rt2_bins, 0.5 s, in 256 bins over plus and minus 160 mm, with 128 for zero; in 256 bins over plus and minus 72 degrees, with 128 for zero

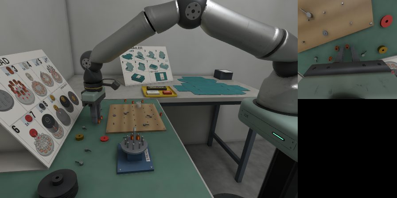R 702 -137 820, -1 0 -100, 23 97 0, 22. Base. Camera 588 476 1133, -14 -93 -35, -99 14 4

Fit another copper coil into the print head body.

0 128 129 131 128 128 127 237 128 128 128
